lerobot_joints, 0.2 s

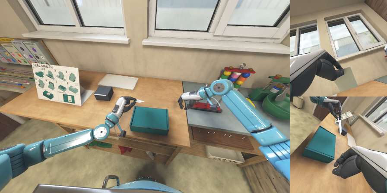R joints 42 39 -33 93 71 -76 -32, 498 -210 160, 0 0 -100, 48 88 0, 5, tips 15 37 125, 21 57 125, 4 57 125. L joints 32 46 -69 112 106 40 -43, 486 87 213, 70 -58 -42, -54 -4 -84, 0, tips 17 -43 123, 18 -53 125, 6 -45 62. Torso joints 415. Base. Head 3 45. Camera 118 6 624, 71 4 -71, 5 -100 0
{"right_j1.pos": 41.8, "right_j2.pos": 39.0, "right_j3.pos": -32.5, "right_j4.pos": 93.4, "right_j5.pos": 71.3, "right_j6.pos": -76.0, "right_j7.pos": -32.1, "right_grip.pos": 6, "right_thumb_x.pos": 15.0, "right_thumb_y.pos": 36.6, "right_thumb_z.pos": 124.7, "right_index_x.pos": 21.0, "right_index_y.pos": 56.7, "right_index_z.pos": 125.3, "right_middle_x.pos": 4.1, "right_middle_y.pos": 57.1, "right_middle_z.pos": 125.1, "left_j1.pos": 31.5, "left_j2.pos": 45.9, "left_j3.pos": -69.3, "left_j4.pos": 112.3, "left_j5.pos": 105.7, "left_j6.pos": 40.3, "left_j7.pos": -43.4, "left_grip.pos": 0, "left_thumb_x.pos": 16.6, "left_thumb_y.pos": -43.3, "left_thumb_z.pos": 123.0, "left_index_x.pos": 18.3, "left_index_y.pos": -53.1, "left_index_z.pos": 125.0, "left_middle_x.pos": 6.4, "left_middle_y.pos": -44.8, "left_middle_z.pos": 62.4, "t1.pos": 415.4, "forward.pos": 0.0, "left.pos": 0.0, "turn_left.pos": 0.0, "pan.pos": 3.0, "tilt.pos": 45.1}

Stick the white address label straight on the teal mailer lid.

{"right_j1.pos": 41.9, "right_j2.pos": 38.8, "right_j3.pos": -32.6, "right_j4.pos": 93.2, "right_j5.pos": 71.2, "right_j6.pos": -75.9, "right_j7.pos": -32.1, "right_grip.pos": 6, "right_thumb_x.pos": 15.2, "right_thumb_y.pos": 36.6, "right_thumb_z.pos": 124.7, "right_index_x.pos": 21.0, "right_index_y.pos": 57.0, "right_index_z.pos": 125.2, "right_middle_x.pos": 4.1, "right_middle_y.pos": 57.3, "right_middle_z.pos": 125.1, "left_j1.pos": 31.6, "left_j2.pos": 45.9, "left_j3.pos": -69.3, "left_j4.pos": 112.1, "left_j5.pos": 105.6, "left_j6.pos": 40.3, "left_j7.pos": -43.1, "left_grip.pos": 0, "left_thumb_x.pos": 19.2, "left_thumb_y.pos": -55.4, "left_thumb_z.pos": 117.9, "left_index_x.pos": 19.3, "left_index_y.pos": -39.2, "left_index_z.pos": 119.0, "left_middle_x.pos": 6.4, "left_middle_y.pos": -44.8, "left_middle_z.pos": 62.3, "t1.pos": 415.4, "forward.pos": -23.1, "left.pos": -36.0, "turn_left.pos": 5.2, "pan.pos": 3.0, "tilt.pos": 45.1}
